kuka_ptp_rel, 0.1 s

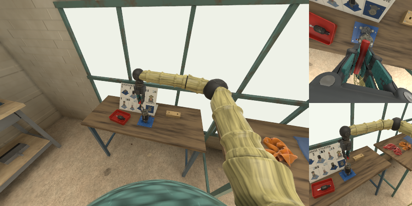R joints 91 22 88 85 -89 -89 -95, 817 34 284, 0 0 -100, -38 -93 0, 14. Torso joints 788. Camera 135 -9 826, 76 -8 -64, -10 -99 0

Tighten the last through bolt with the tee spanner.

PTP_REL {A1 0.08, A2 -0.08, A3 -0.22, A4 -0.14, A5 0.19, A6 0.16, A7 -3.05}
GRIP(0.0)
